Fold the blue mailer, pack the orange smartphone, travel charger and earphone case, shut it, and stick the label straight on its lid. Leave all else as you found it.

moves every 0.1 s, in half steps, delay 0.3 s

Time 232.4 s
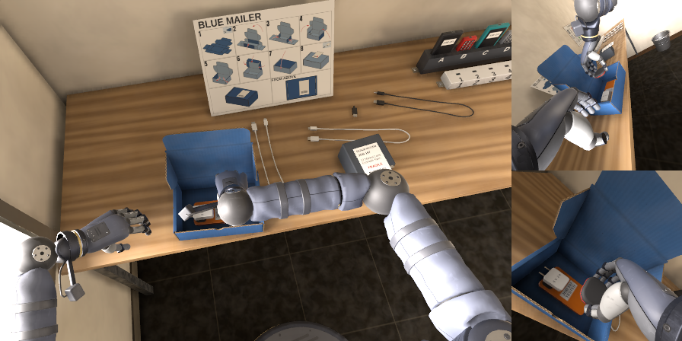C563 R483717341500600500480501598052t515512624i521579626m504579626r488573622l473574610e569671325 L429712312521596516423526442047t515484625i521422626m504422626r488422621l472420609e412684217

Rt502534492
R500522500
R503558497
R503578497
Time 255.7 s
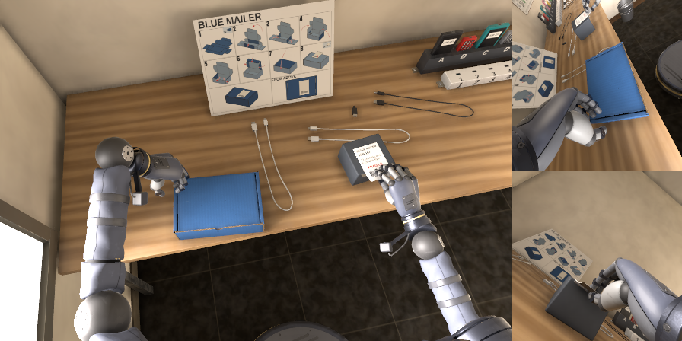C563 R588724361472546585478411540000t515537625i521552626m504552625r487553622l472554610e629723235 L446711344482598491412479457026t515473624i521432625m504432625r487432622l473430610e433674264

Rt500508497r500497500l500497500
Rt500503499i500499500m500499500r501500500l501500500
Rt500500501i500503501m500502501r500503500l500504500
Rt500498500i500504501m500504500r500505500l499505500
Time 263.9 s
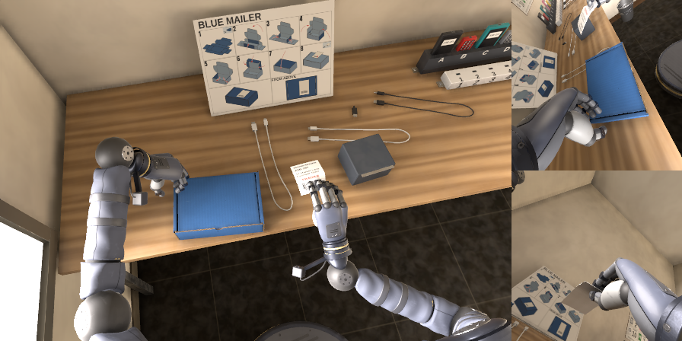C563 R530702341481517597489402515000t515539624i520549625m504551624r488546621l473549609e618728263 L446711344482598491412479457026t515473624i521432625m504432625r487432622l473430610e433674264

R373500484500506500500e373504512
R373500484500506500500e373494506
R373502481500504500500e381480526
R390508484497504500500e402470545
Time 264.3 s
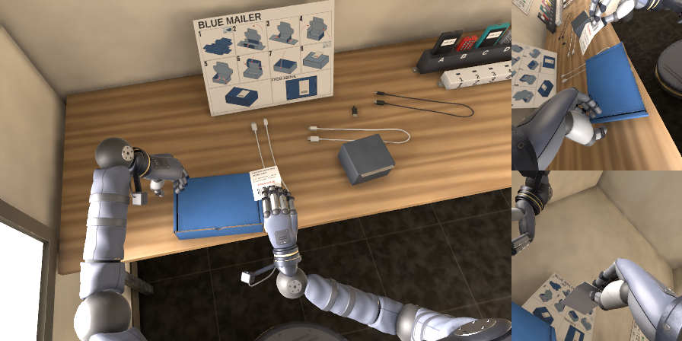C563 R502702337486517597489402516000t515539624i521549625m503551625r488546621l473549609e589732265 L446711344482598491412479457026t515473624i521432625m504432625r487432622l473430610e433674264

R422512492493502498500e429472538
R459512498493500498500e463484516
R487504498
hold
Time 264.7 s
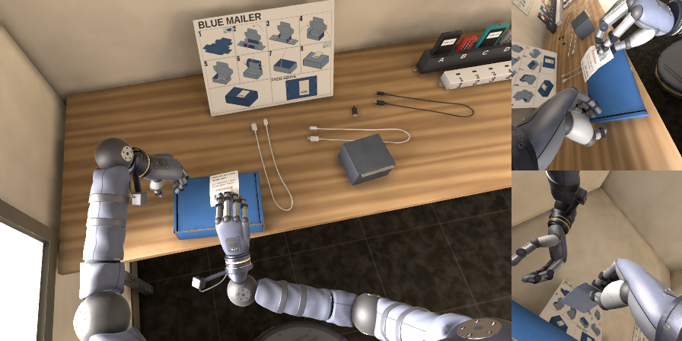C563 R479704334489519598489402518000t515539624i521549625m503551625r488546621l473549609e567726272 L445712344482598491412479457026t515473624i521432625m504432625r487432622l473430610e433674264

hold
R501502501500500500500
R500500500e502494520
Re505484548
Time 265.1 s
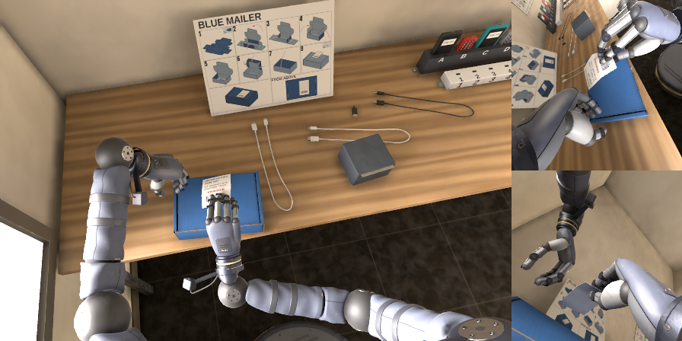C563 R477704334489520597489402519000t515539624i521549625m503551625r488546621l473549609e566726273 L446711344482598491412479457026t515473624i521432625m504432625r487432622l473430610e433674264

Re505474565
Re500468566
Re498464564
R500500500e493460562
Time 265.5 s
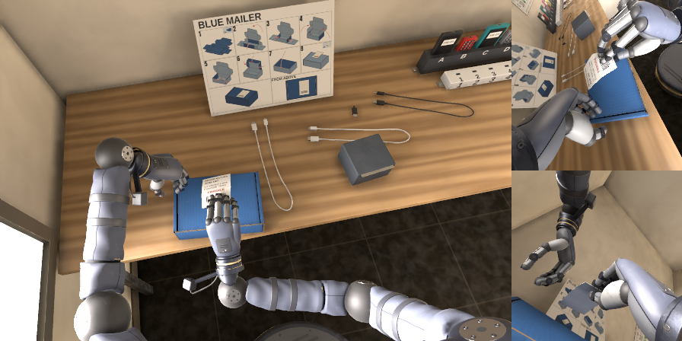C563 R477704334489520597489402519000t515539624i521549625m503551625r488546621l473549609e566723281 L446711344482598491412479457026t515473624i521432625m504432625r487432622l473430610e433674264

Re491456559
R500500500e488456551
Re491470531
hold
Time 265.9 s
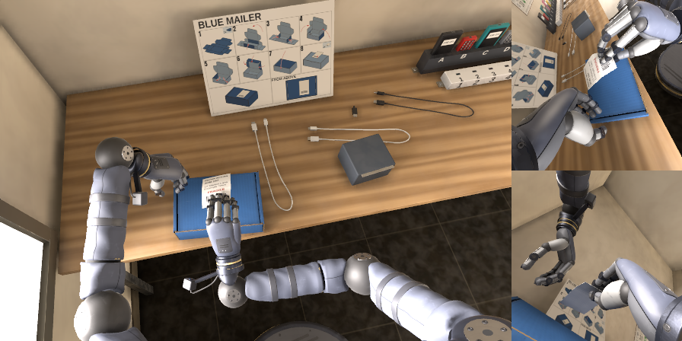C563 R477704334489520597489402519000t515539624i521549625m503550625r488546621l473549609e565714295 L446712344482598491412479457026t515473624i521432625m504432625r487432622l473430610e433674264

Ri498489495m501495497
hold
hold
R496518501493500498500
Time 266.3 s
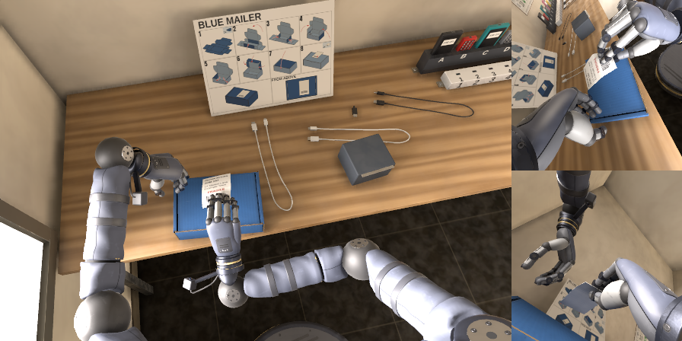C563 R477704334489520597489402519000t515539624i521549625m503550625r488546621l473549609e564710299 L446711344482598491412479457026t515473624i521432625m504432625r487432622l473430610e433674264

R491536503487500498500
R494542497
R499542490497500500500
R500538486
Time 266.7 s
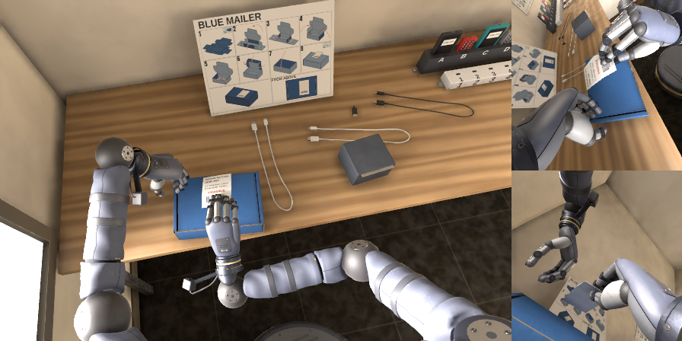C563 R476708334489525596489403524000t515539624i519549625m504550624r488546621l473549609e563711297 L446711344482598491412479457026t515473624i521432625m504432625r487432622l473430610e433674264

R500536483e495508486
R502528484
R502520487
R502512493
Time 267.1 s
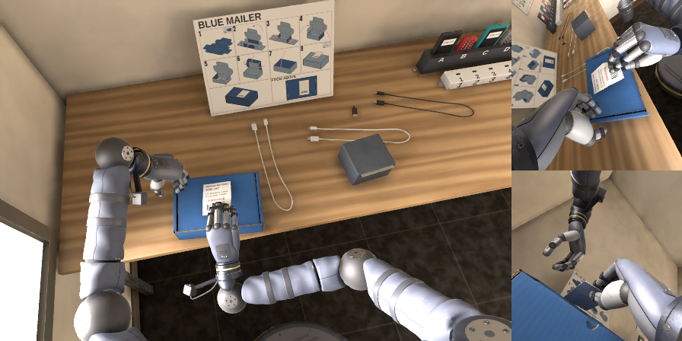C563 R476717332489526596489404525000t515539624i519549625m504550624r488546621l473549609e562714293 L446711344482598491412479457026t515473624i521432625m504432625r487432622l473430610e433674264

hold
hold
hold
R496498507500506500500
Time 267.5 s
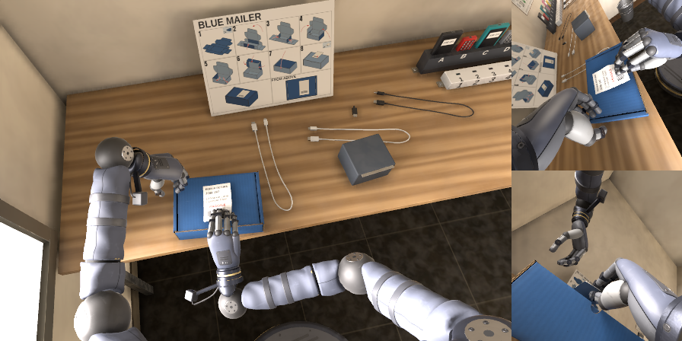C563 R476720330489526596489404525000t515539624i519549625m504550624r488546621l473549609e562715292 L446711344482598491412479457026t515473624i521432625m504432625r487432622l473430610e433674264

R493498515500510500500
R494500511
Rt503515494i501488494m501497498
hold
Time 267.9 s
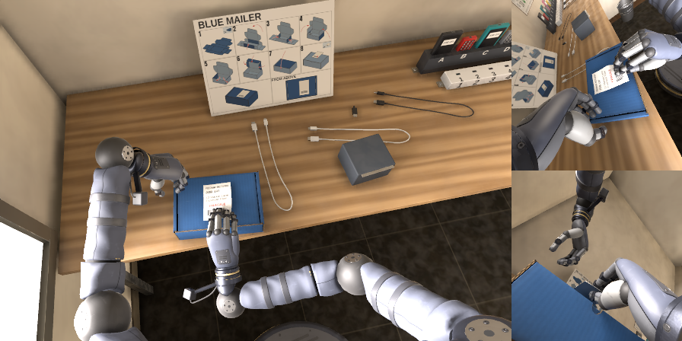C563 R475720332493526596490404525000t515539624i519549625m504550624r488546621l473549609e560714291 L446711344482598491412479457026t515473624i521432625m504432625r487432622l473430610e433674264

hold
Rt501514495i497491496m500495498 L538508505
L575516508
L590520510
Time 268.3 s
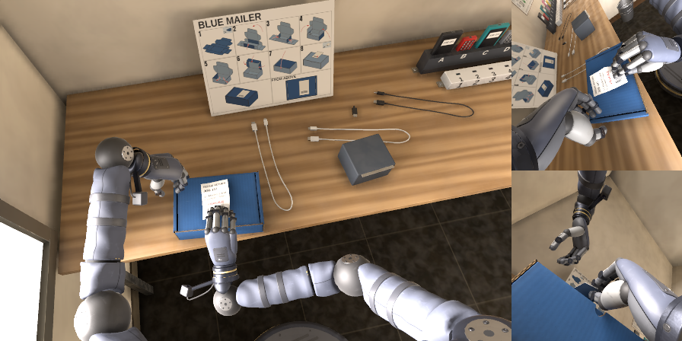C563 R475720332494526596490404525000t516539624i523548624m505551625r488546621l473549609e559714291 L446711344482598491412479457026t515473624i521432625m504432625r487432622l473430610e433674264

Rt502514495i500488495 L588520510
L573522507
L554524504
Ri496492497 L531530503
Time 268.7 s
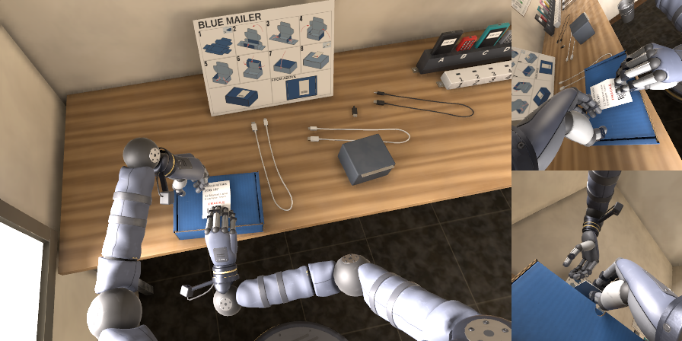C563 R475720332494526596490404525000t515539624i521549625m504550625r488546621l473549609e559714291 L463716346481598491412479457026t515473624i521432625m504432625r487432622l473430610e438679267

L516530502
L506522500e500504497
Rt502515495i499489495m500497498r500499500 L500518500i500499501
L496520499
